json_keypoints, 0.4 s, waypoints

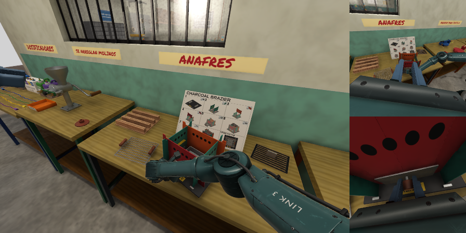R 578 -52 47, 51 -51 -69, -71 -70 -1, 25. L 401 283 561, 56 -76 -32, -82 -55 -13, 22. Base. Camera 119 -5 636, 86 -5 -52, -5 -100 0
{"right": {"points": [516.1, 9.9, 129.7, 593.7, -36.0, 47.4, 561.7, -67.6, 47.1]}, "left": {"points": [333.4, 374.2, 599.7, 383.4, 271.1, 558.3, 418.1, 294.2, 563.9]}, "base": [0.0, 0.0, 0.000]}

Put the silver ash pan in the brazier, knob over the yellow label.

{"right": {"points": [516.1, 9.2, 129.3, 600.5, -29.4, 46.7, 555.0, -74.3, 45.9]}, "left": {"points": [333.4, 374.2, 599.8, 383.3, 271.0, 558.4, 418.0, 294.2, 564.0]}, "base": [0.0, -0.1, 0.000]}
